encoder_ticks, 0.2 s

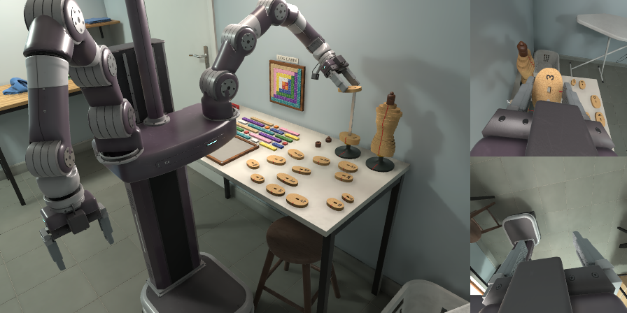R joints 41 15 17 116 0 32 -41, 307 -400 1006, 0 0 -100, 0 -100 0, 94. L joints 85 36 16 78 -119 -68 56, 278 640 1090, 80 -7 -59, -8 -100 1, 58. Torso joints 746. Base. Camera 941 -494 1514, -67 56 -49, 66 75 -6
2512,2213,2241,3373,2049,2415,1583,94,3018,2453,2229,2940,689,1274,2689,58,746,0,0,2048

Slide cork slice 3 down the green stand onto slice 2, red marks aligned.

2511,2213,2241,3373,2048,2414,1584,94,3018,2543,2148,2798,589,1229,2811,48,746,0,0,2048
